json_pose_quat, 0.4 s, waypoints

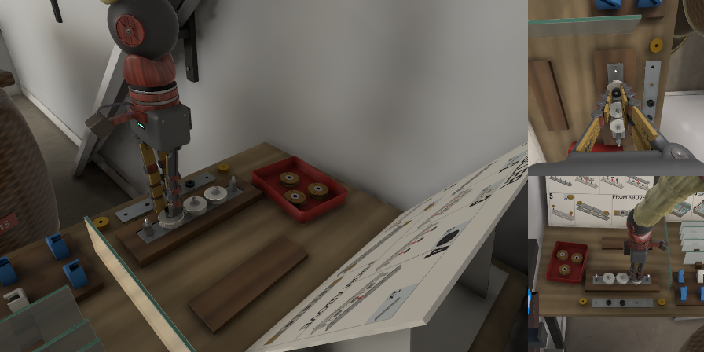R 477 136 64, 0 0 -100, -94 35 0, 17. Camera 790 -201 418, -32 76 -56, 91 42 5
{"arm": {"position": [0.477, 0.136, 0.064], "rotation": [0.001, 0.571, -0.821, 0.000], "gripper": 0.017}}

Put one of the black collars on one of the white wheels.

{"arm": {"position": [0.477, 0.137, 0.060], "rotation": [0.000, 0.571, -0.821, -0.001], "gripper": 0.011}}
